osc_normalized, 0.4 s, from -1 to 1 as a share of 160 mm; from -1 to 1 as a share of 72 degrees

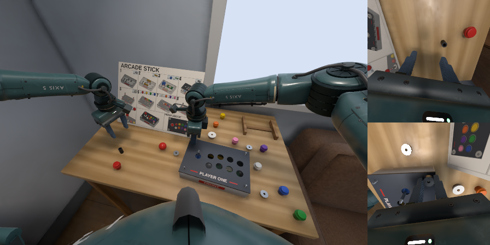R 477 -30 71, 0 0 -100, 99 -11 0, 24. L 498 281 91, 0 0 -100, -87 50 0, 54. Base. Camera 111 2 513, 72 2 -69, 3 -100 0

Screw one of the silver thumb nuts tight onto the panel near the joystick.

[0.005, -0.001, -0.002, 0.000, 0.001, -0.340, 0.68, 0.000, 0.000, 0.000, 0.000, 0.000, 0.000, 0.01, 0.000, 0.000, 0.000]
